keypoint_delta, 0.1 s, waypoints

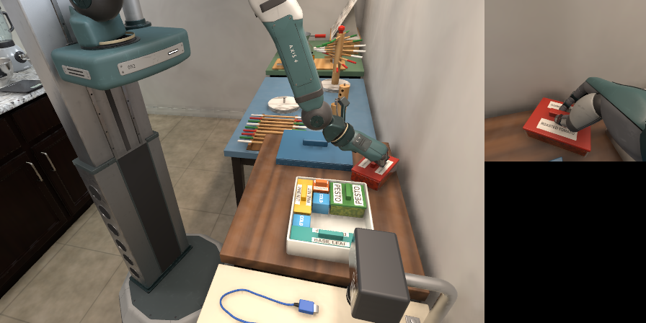R 341 480 646, 47 79 40, 65 0 -76, 1, tips 15 35 124, 17 57 125, 6 44 66. Base. Camera 538, -4 58 82, 100 7 0

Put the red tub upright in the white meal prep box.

R478513484540474500531474505t501510496i501490496m500500498 B500500500
